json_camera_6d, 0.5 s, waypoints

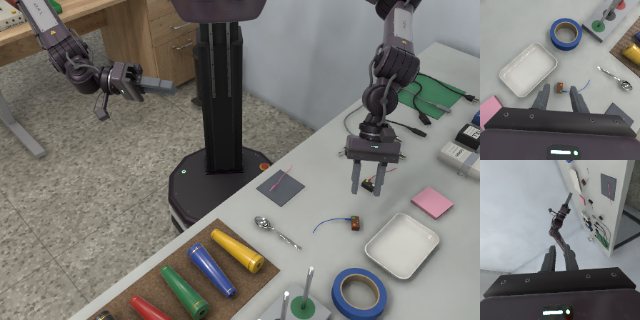R -165 -168 976, 98 14 -10, 5 28 96, 16. L 291 68 968, -7 97 25, -99 -9 8, 40. Camera 850, 0 -71 -70
{"right": {"position": [-0.165, -0.168, 0.976], "rotation": [-0.164, 0.950, -0.265, 0.053, 0.277, 0.959], "gripper": 0.016}, "left": {"position": [0.291, 0.068, 0.968], "rotation": [-0.101, 0.241, -0.965, -0.992, -0.093, 0.081], "gripper": 0.040}}

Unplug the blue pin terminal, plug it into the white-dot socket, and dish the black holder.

{"right": {"position": [-0.093, -0.139, 0.987], "rotation": [-0.085, 0.954, 0.287, 0.392, -0.233, 0.890], "gripper": 0.016}, "left": {"position": [0.286, 0.127, 1.000], "rotation": [-0.099, 0.249, -0.963, -0.994, -0.079, 0.082], "gripper": 0.040}}
